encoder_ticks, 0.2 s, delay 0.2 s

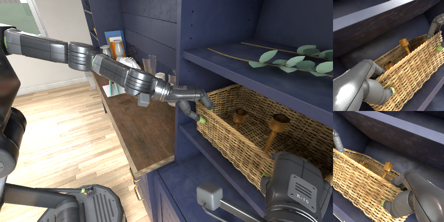R joints 34 59 -11 54 -56 55 118, 565 -537 282, 50 40 -77, 76 21 61, 4, tips 15 35 124, 20 58 125, 5 51 124, -12 52 121, -27 53 109. L joints 74 -22 -86 50 9 -40 80, 566 -328 282, 41 -40 -82, -76 35 -54, 2, tips 15 -39 123, 17 -60 125, 3 -53 125, -12 -51 122, -27 -53 109. Torso joints 366. Camera 283 -618 584, 38 72 -57, 88 -48 -2
2435,2722,1920,2666,1406,2673,3387,4,15,35,124,20,58,125,5,51,124,-12,52,121,-27,53,109,2889,1801,1066,2612,2155,1594,2956,2,15,-39,123,17,-60,125,3,-53,125,-12,-51,122,-27,-53,109,366

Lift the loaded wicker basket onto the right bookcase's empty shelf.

2438,2723,1916,2663,1407,2673,3392,0,11,66,109,20,46,120,5,44,120,-12,52,121,-27,52,109,2899,1801,1046,2611,2162,1598,2974,0,9,-68,109,20,-38,116,4,-44,121,-12,-51,122,-27,-53,109,366
